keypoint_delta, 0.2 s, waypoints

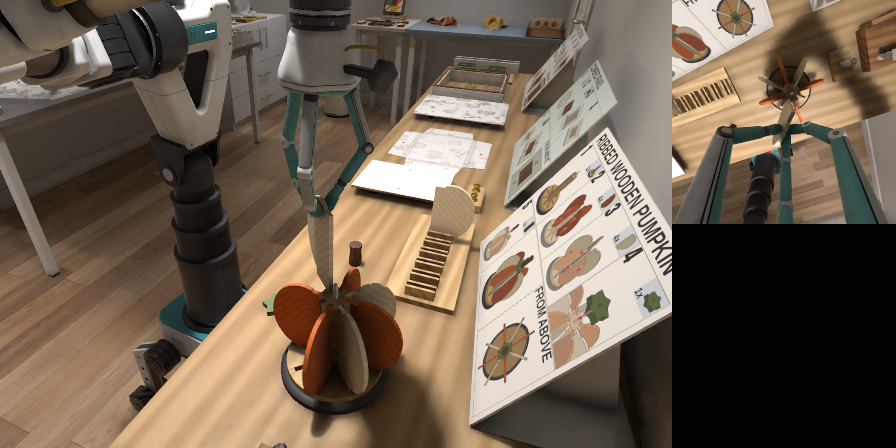R -19 265 459, -2 100 0, -96 -2 -30, 0, tips 0 -8 198, 5 4 197, -1 4 198. Camera 1303, 1 53 85, 100 -1 0

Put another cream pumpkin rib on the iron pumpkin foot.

R500514500546502515453500486t500530486i466479479m534477476
